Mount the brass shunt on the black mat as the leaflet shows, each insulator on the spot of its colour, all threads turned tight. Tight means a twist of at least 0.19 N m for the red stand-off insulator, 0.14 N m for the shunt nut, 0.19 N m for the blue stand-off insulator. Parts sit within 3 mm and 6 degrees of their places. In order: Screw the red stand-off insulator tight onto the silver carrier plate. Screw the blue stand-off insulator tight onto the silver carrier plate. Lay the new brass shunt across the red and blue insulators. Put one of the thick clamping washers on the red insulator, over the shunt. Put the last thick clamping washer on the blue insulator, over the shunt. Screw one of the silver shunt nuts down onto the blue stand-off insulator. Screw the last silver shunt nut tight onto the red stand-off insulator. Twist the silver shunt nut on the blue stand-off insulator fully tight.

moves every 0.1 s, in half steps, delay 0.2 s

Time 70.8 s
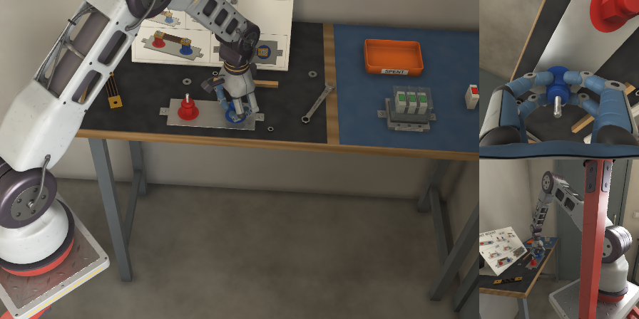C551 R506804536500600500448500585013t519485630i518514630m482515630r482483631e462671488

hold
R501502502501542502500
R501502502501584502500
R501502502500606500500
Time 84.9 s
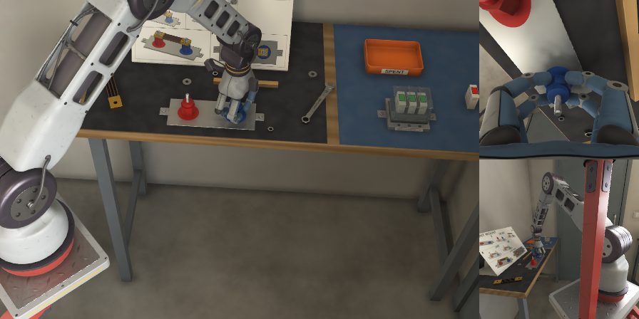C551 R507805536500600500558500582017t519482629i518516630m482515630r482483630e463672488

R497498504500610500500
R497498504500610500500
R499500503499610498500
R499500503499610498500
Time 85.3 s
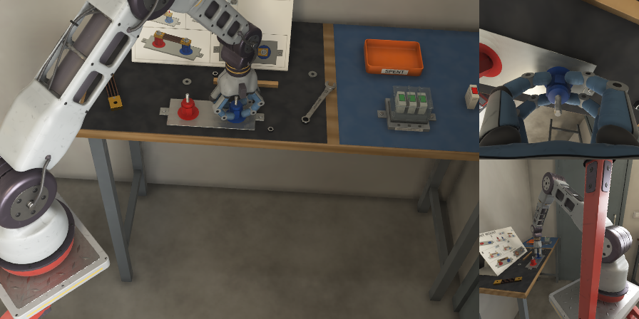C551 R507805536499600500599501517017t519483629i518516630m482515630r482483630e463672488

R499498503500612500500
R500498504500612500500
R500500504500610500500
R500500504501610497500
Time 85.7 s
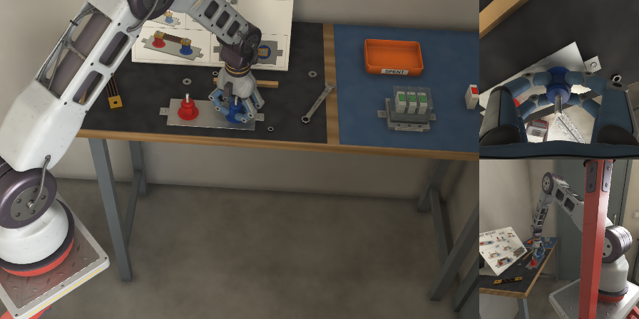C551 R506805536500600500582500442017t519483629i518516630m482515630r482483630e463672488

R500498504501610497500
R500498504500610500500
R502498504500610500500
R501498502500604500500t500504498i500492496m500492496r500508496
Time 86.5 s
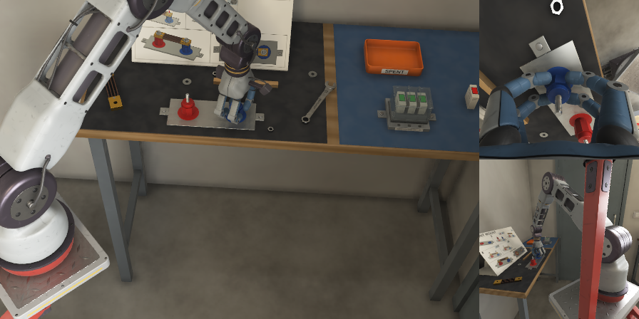C551 R506805536500600500452500412017t519483629i518516630m482515630r482483630e462672488

R500500500500502500500t500498500i500501500m500501500r500498500
R500500500500494500500t500496500i500503500m500503500r500496500
R500500500500458500500i500504500m500504500r500497500
R501500502500418500500t500498500i500503500
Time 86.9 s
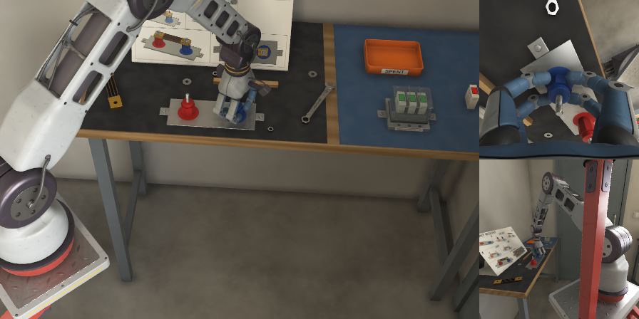C551 R506805536500600500449500414020t519482629i518518630m482517630r482482630e463672489

R501500502500394500500m500503500r500499500
R500500500500390500500t500500501i500501500
R500500500500390500500
R500500500500390500500r500499501
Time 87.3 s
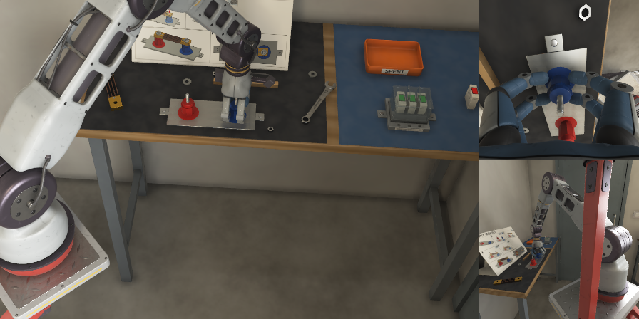C551 R506805536500600500495500400027t519478629i518521630m482521630r482479630e463672489

R500500500500390500500
R500500500500390500500
R500500500500390500500
R498500501498390501500
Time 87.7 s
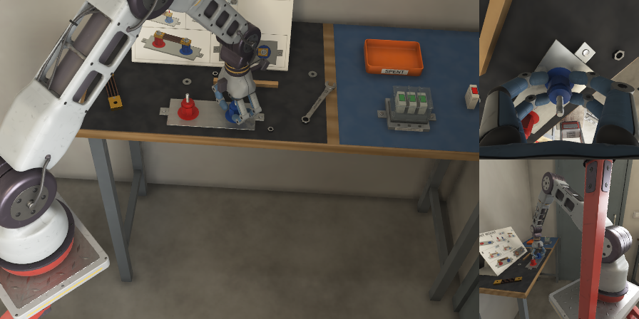C551 R506805536500600500567500426027t519478630i518522630m482522630r482478631e463672489

R498500501498390501500
R501500502500388500500
R500500500500388500500
R500500500500390500500
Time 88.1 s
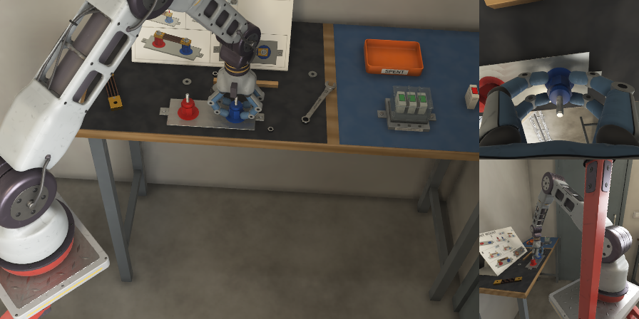C551 R506804536500600500599500485027t519478630i518522630m482522630r482478631e462672489

R498500501500390500500
R500500500500390500500
R499500498498390501500
R499500498498390501500
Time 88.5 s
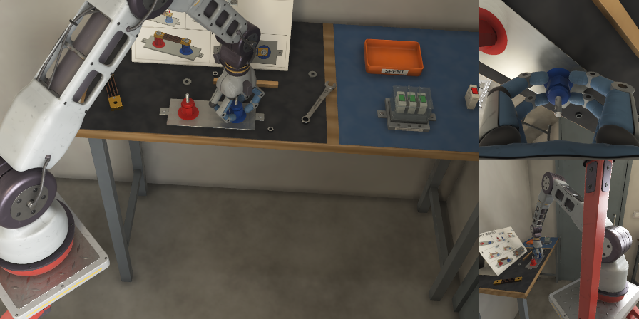C551 R506805536500600500574500567027t519478630i518522630m482522630r482478631e462672489

R500500500500390500500
R500500500500390500500
R500500500500390500500
R499500498498390501500
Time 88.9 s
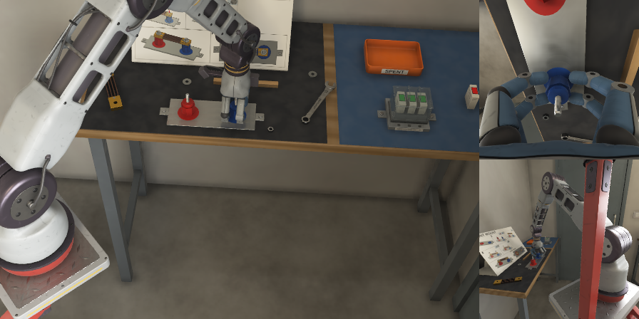C551 R506804536500600500505500600027t519478630i518522630m482522630r482478631e462672489

R499500498500390500500
R500500500500388500500t500502500i500499500m500499500r500502500
R500500500500388500500t500505500i500495500m500495500r500505500
R500500500498396501500
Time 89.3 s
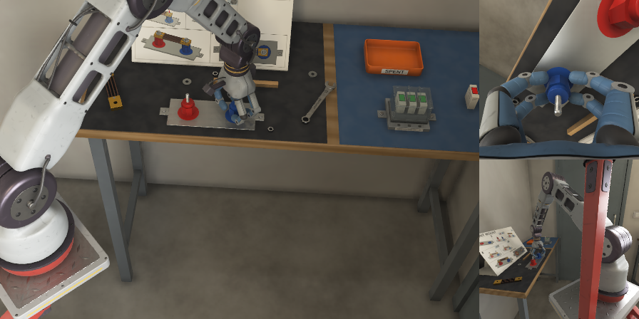C551 R506805536500600500433500574027t519478630i518522630m482522630r482478631e462672489

R500500500500432500500t500504500i500495500m500495500r500505499
R500500500500472500500t500498500i500498500m500498500r500501499
R500500500500494500500t500500499i500496498m500497498r500505497
Rt500503497i500493496m500493496r500509495
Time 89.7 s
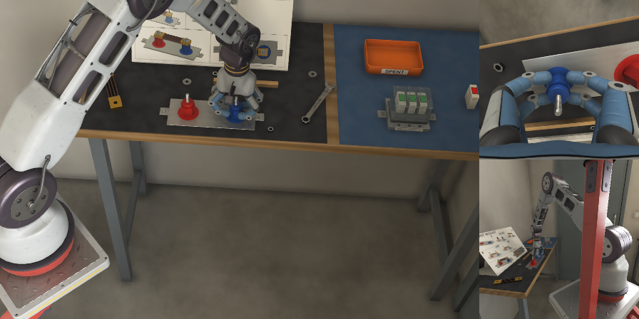C551 R506805536500600500401500516018t519483630i518517630m482517630r482482631e462672489

hold
hold
R500500500500546500500
R500500500500590500500t499503499
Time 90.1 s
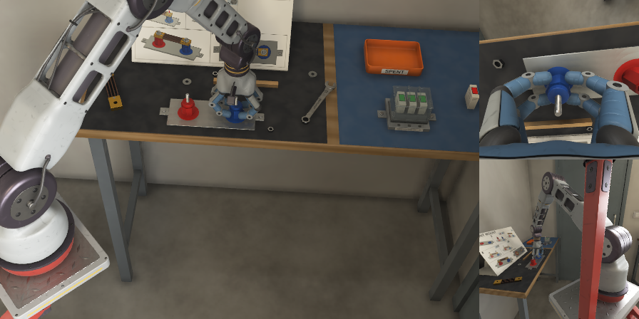C551 R506805536500600500401500513017t519483629i518516630m482515629r482483630e462672489

R500500500500612500500
R498500501500614500500i500492496m500493497r500510496
R498500501500614500500t500505498i500491495m500492496r500511495
R498500501500614500500t500506497i500490494m500491495r500512494
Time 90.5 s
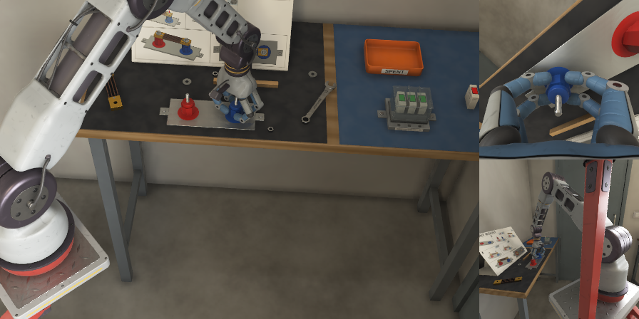C551 R506805536500600500426500567017t518483630i518516630m482516629r482483630e463672489

R498500501500614500500
R498500501500614500500
R498500501500614500500
R498500501500614500500
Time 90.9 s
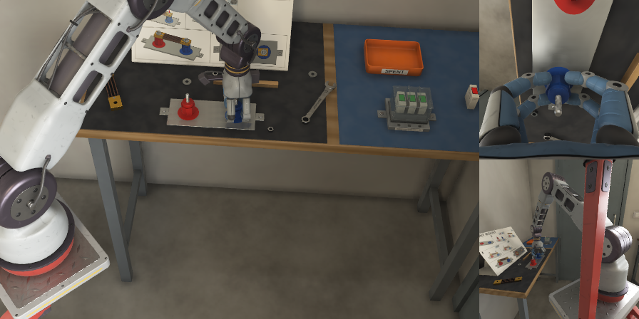C551 R506805536500600500497500600017t519483630i518516630m482516629r482483630e463672489

R498500501502614499500
R499500503502614499500
R499500503500614500500
R499500503500614500500
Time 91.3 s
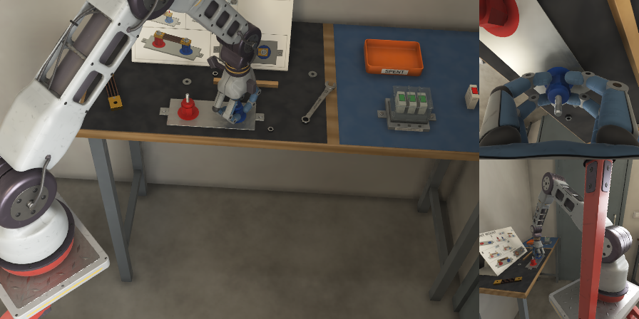C551 R506805536500600500571500571017t519483629i518516630m482516629r482483630e463672489

R499500503500614500500
R499500503502614499500
R499500503499614498500
R499500503499614498500
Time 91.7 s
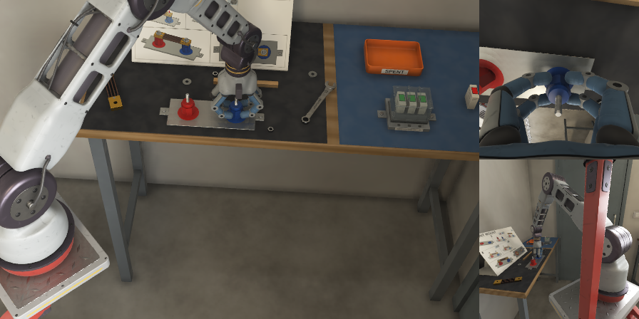C551 R506805536499600500600501508017t519483629i518516630m482516629r482483630e463673489

R499500503500614500500
R499500503502614499500
R501500502502614499500
R501500502500608500500
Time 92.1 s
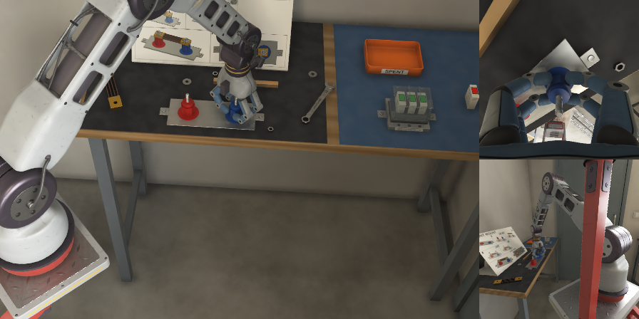C551 R506805536500600500567500426017t519483629i518516630m482516629r482484630e463672489

R501500502500582500500
R501500502499552498500
R501500502499526498500
hold
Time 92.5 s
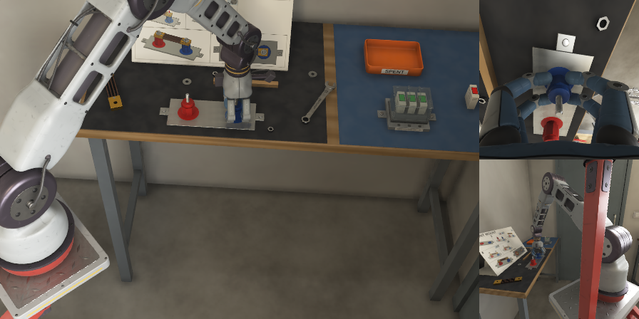C551 R506805536500600500509500400017t518483629i518516630m482516629r482484630e463672489

Rt500504498m500488495
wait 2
Rt500502499i500495498m500494498r500506497
Rt499500500i500499500m500499500r500501500
R500498500t500499500i500501500m500501500r500499500
hold
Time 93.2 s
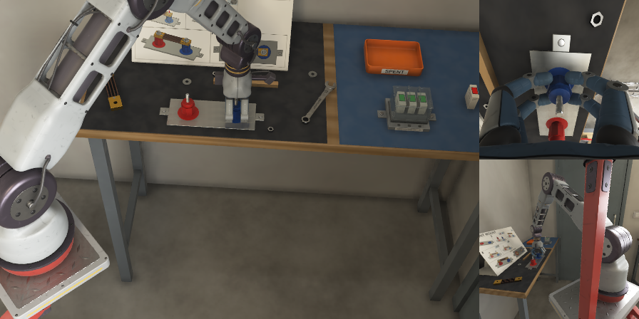C551 R506805536500600500502500400016t518484629i518516630m482517630r482483630e463672489

Rt500499500i500502500m500501500r500498500
Rt500498500i500502500m500502500
Rt500496500i500504500m500503500r500496500
Rm500503500r500497500
Ri500503500
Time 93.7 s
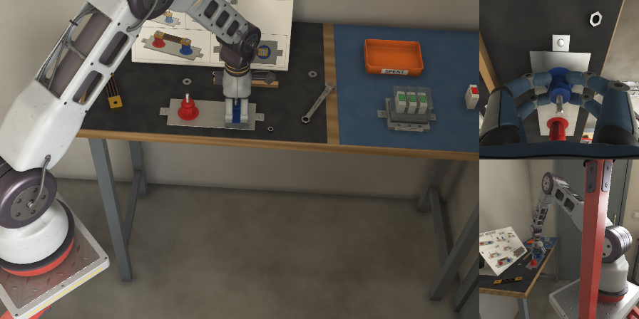C551 R506805536500600500501500400019t518482629i518518630m482519630r482482630e463672489

Rt500498501r500499500
Rt500499501
R500498500
hold
R500496500
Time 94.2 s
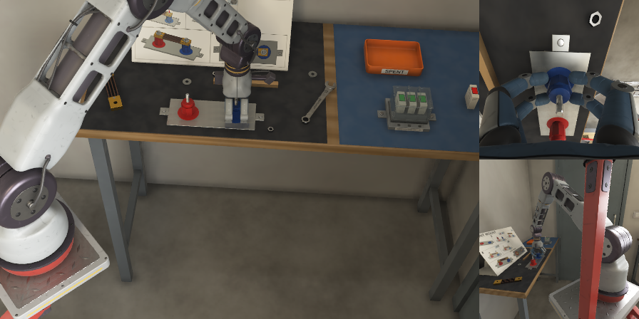C551 R506805536500600500501500400027t518478630i518522630m482522630r482479630e463672489

R500482500500494500500t500497500i500504500m500503500r500496500
R500460500500480500500t500495500i500505500m500505500r500495500
R490440503500464500500
R477428507501450502500
